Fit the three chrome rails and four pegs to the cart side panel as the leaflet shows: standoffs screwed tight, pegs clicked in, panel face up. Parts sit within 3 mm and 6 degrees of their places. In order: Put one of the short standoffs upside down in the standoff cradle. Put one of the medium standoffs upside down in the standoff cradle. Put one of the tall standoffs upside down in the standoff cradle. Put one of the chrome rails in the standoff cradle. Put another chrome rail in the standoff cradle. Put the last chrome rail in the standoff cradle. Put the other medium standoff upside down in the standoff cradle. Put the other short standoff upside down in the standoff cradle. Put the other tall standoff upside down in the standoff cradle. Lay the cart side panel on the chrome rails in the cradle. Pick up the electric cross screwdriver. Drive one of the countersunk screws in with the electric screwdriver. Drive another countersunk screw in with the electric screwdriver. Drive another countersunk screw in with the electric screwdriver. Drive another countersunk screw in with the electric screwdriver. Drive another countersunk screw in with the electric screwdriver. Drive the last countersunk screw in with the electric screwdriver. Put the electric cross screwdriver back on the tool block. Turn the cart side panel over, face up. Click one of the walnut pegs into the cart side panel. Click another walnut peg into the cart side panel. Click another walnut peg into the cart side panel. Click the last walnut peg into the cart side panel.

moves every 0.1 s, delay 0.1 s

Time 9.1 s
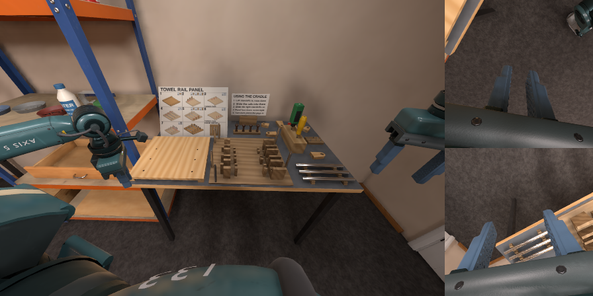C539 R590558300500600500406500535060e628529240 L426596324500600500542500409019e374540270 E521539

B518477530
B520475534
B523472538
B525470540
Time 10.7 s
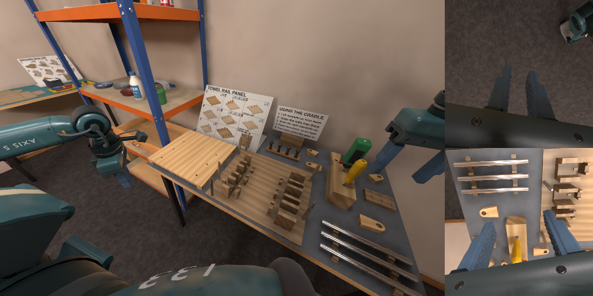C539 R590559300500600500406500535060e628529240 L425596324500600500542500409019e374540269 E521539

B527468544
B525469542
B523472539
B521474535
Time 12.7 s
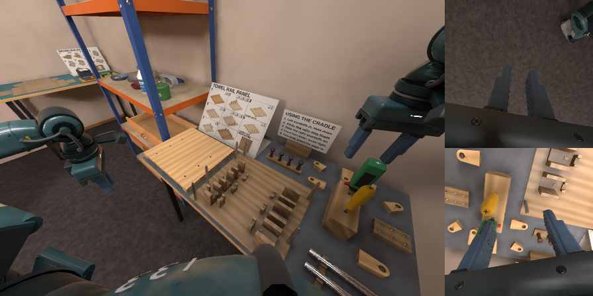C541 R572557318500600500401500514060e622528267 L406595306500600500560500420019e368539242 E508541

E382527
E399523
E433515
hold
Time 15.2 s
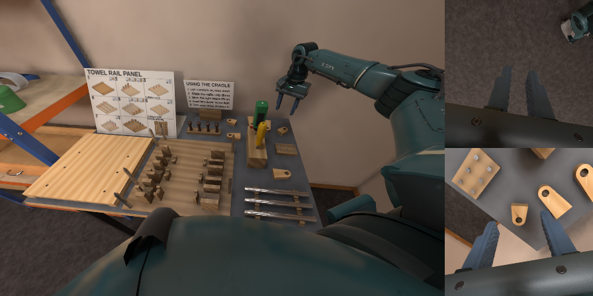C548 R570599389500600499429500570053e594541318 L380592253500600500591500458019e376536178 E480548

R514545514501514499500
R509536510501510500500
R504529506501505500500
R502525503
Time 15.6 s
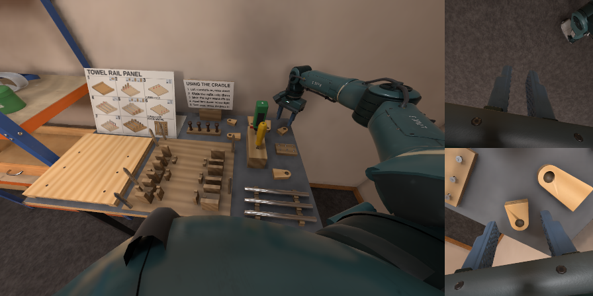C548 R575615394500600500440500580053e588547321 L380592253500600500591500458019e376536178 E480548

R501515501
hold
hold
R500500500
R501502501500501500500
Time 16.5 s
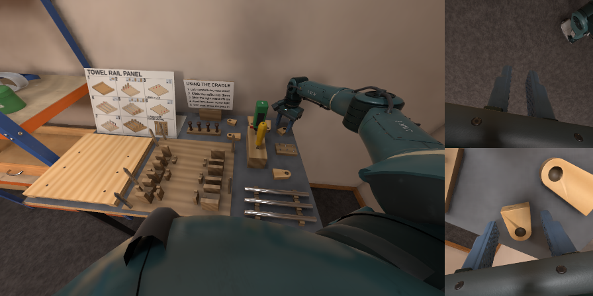C548 R577625394500600500444500583053e585553322 L380592253500600500591500458019e376536178 E480548

R501514499
hold
hold
hold
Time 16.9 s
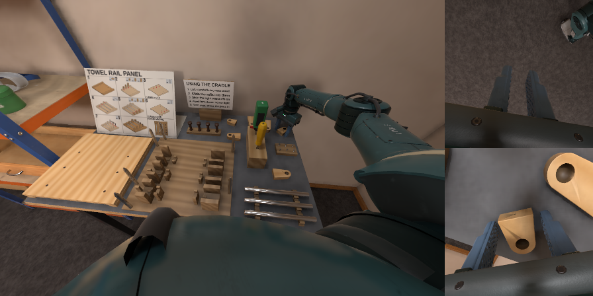C548 R577630394500600500445500584053e584555322 L380592253500600500591500458019e376536178 E480548

R500500500500500500460
R500500500500500500460
R500500500500500500460
R500500500500500500460
R500500500500500500462
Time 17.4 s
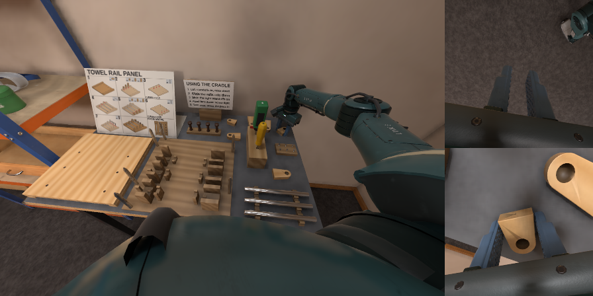C548 R577630394500600500445500584037e584555322 L380592253500600500591500458019e376536178 E480548

hold
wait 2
R500488500
R499475500
R498467500
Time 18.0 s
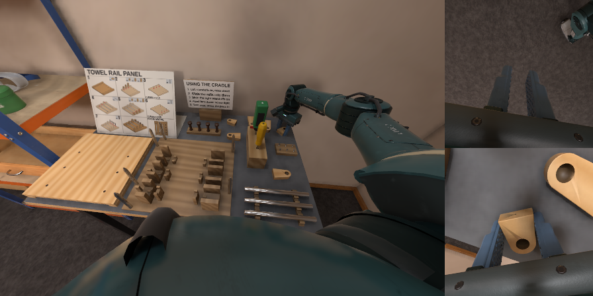C548 R577627394500600500445500584037e586552321 L380592253500600500591500458019e376536178 E480548

R496466499500498500500
R491461498500496500500
R486455497499494500500
R482451495499492500500
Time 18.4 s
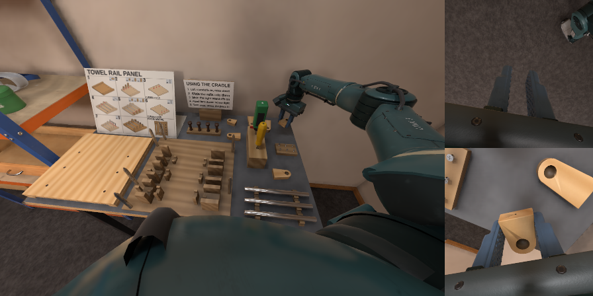C548 R574611393500600500442500581037e590545320 L380592253500600500591500458019e376536178 E480548

R479449494500490500500
R477448494500489500500
R475448493499489500500
R469452492499488500500
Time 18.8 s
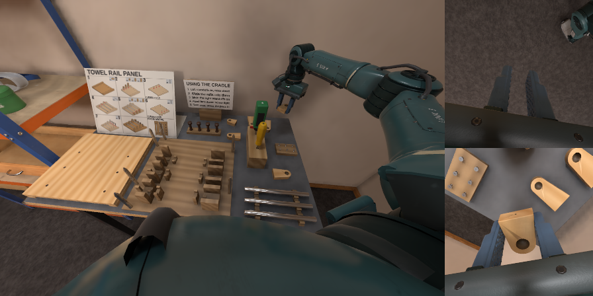C548 R565589391500600500430500572037e591537320 L380592253500600500591500458019e376536178 E480548

R465457491500487500500e489480506
R459463489500486500500
R454470487499486500500
R449479486499486501500
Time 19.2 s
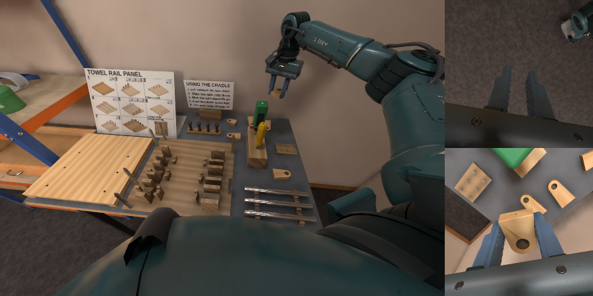C548 R550572386501600500418500557037e585530323 L380592253500600500591500458019e376536178 E480548

R447486485500486501500
R446493485500486500500
R445497484500486500500
R444501484500486500500
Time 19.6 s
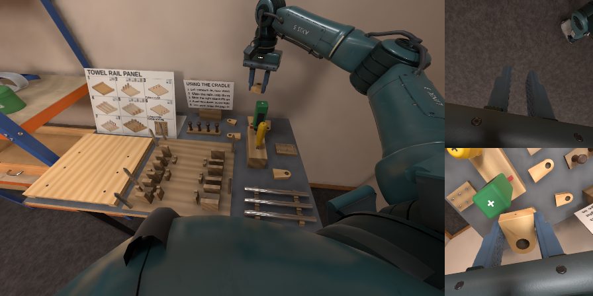C548 R527566380500600500408500539037e575528326 L380592253500600500591500458019e376536178 E480548

R444504484500486501500
R445510485499485501500
R447516485500486500500
R451525486500486500500
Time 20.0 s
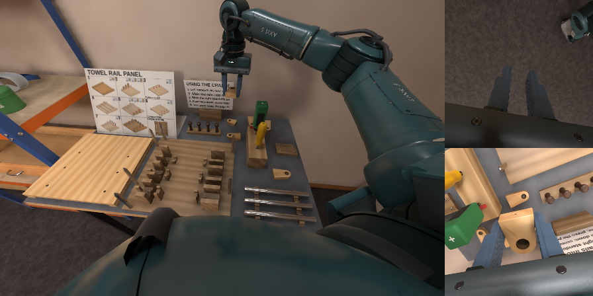C548 R503569373500600499402500518037e560529329 L380592253500600500591500458019e376536178 E480548

R456532487500486501500
R462540489500487501500
R467545491500488500500
R472549492500488500500
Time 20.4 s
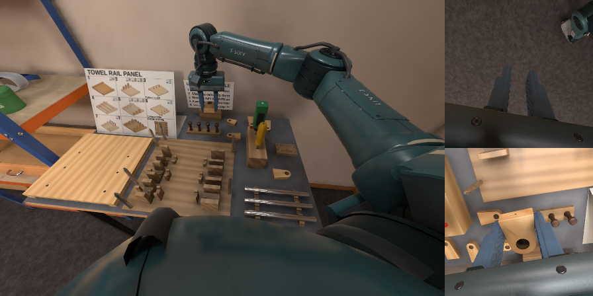C548 R485584368500600500400500499037e548536330 L380592253500600500591500458019e376536178 E480548

R475551493500488501500
R478552493500490501500
R480551494501491500500
R483544495501492500500
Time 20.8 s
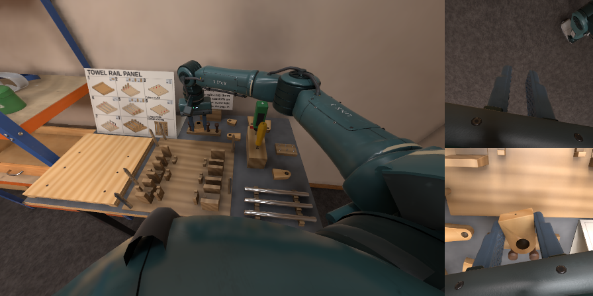C548 R475606365500600499402500483037e539547328 L380592253500600500591500458019e376536178 E480548

R487535496500494501500
R492528498500497501500
R496523499
R499513499
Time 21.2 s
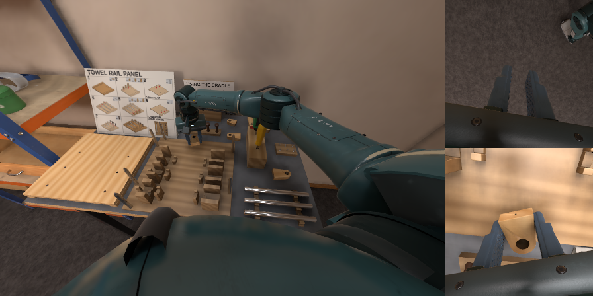C548 R470621364500600500403500475037e534554326 L380592253500600500591500458019e376536178 E480548

R499504500
R500500500
hold
R500501500
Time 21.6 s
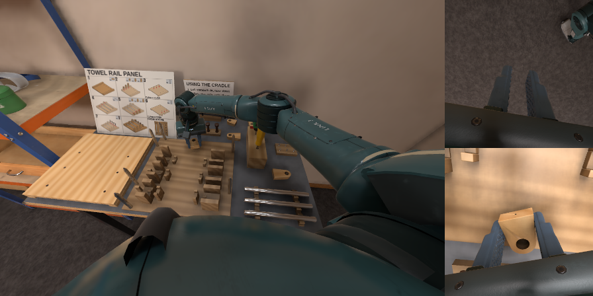C548 R470623363500600500403500476037e533554326 L380592253500600500591500458019e376536178 E480548

R500505500
R500510500
R500512500
R500511500
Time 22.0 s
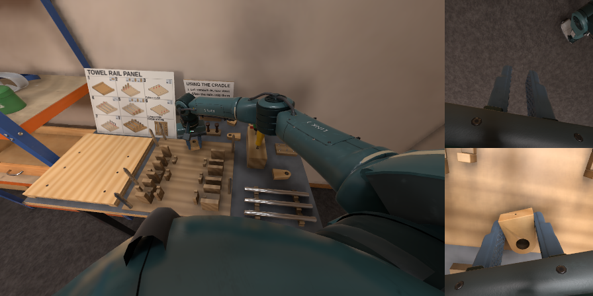C548 R470626363500600500403500476037e532556325 L380592253500600500591500458019e376536178 E480548

R500506500
R500502500
hold
hold
R500500500500500500516
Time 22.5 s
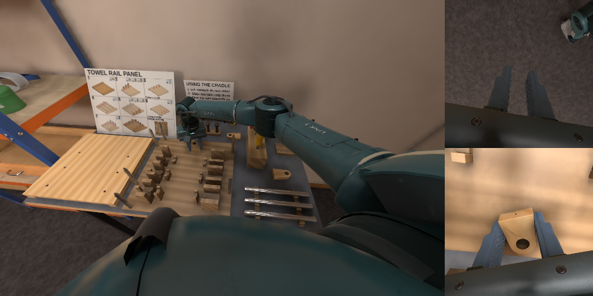C548 R470628364500600500403500476037e532557325 L380592253500600500591500458019e376536178 E480548

hold
hold
hold
R500497500
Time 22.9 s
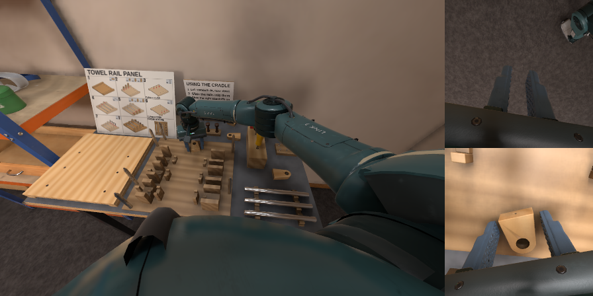C548 R470628364500600500403500476053e532557325 L380592253500600500591500458019e376536178 E480548

R500490500
R500485500
R500485500
R500487500506500501504
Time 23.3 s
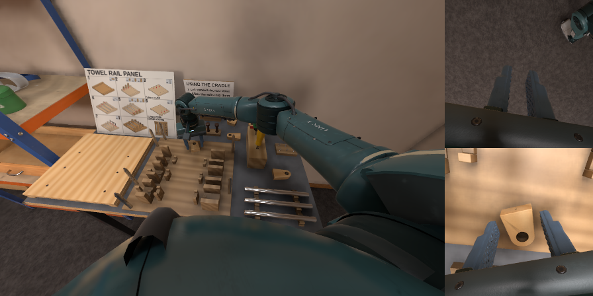C548 R470623363500600500403500476053e533554326 L380592253500600500591500458019e376536178 E480548

R500488500517500504500
R501489500525499506500
R501488499529499508500
R500491496525500507500
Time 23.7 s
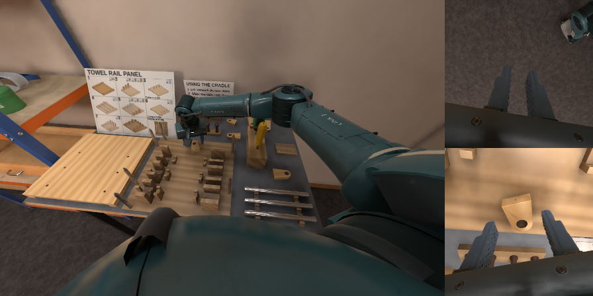C548 R470618364493594532403501475057e545550329 L380592253500600500591500458019e376536178 E480548

R500498493514500505500
R500504494
R500505497
R500502499
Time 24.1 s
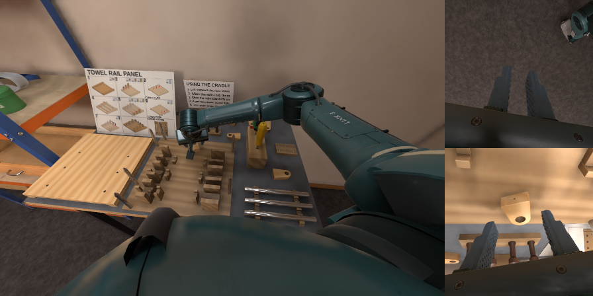C548 R470618362489589544403500475057e548550329 L380592253500600500591500458019e376536178 E480548

hold
hold
R500509501
R501519502
R501523502
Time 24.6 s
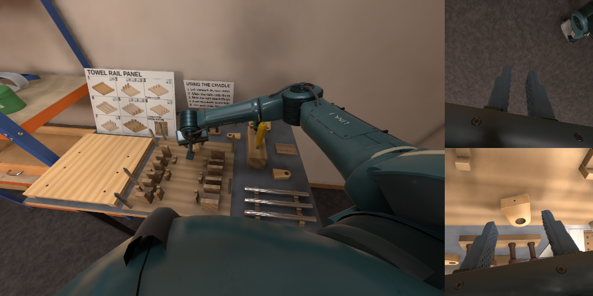C548 R470621362489589544403500475057e548552329 L380592253500600500591500458019e376536178 E480548

R500518501
R499511500501500500500
hold
hold
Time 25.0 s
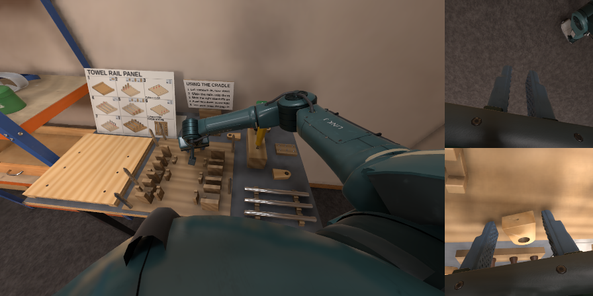C548 R470627362489589544403500475057e547555328 L380592253500600500591500458019e376536178 E480548

hold
R501500500500500500460
R501500500500500500460
R500500500500500500460
R500500500500500500460
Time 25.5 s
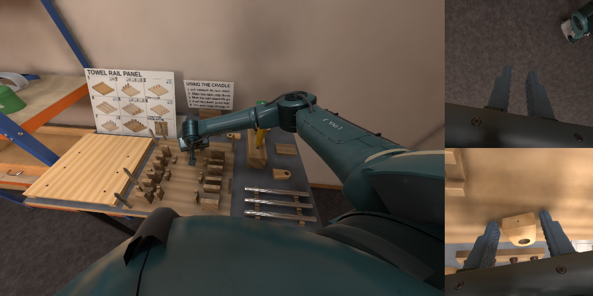C548 R471627362489589544403500475043e547555328 L380592253500600500591500458019e376536178 E480548

R500500500500500500461
hold
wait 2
R499488498
R498477495499502501500
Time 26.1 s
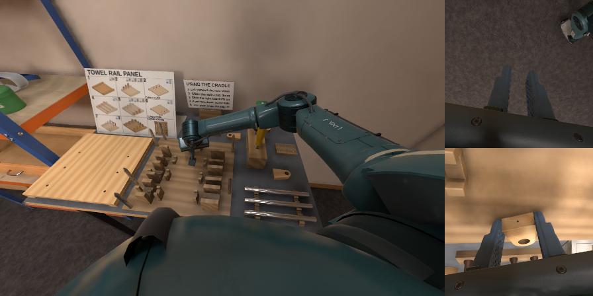C548 R471627362489589544403500475038e547554328 L380592253500600500591500458019e376536178 E480548

R495472487497507509500
R492474479495514518500e518494502
R491478473493519524500
R489482471490522527500
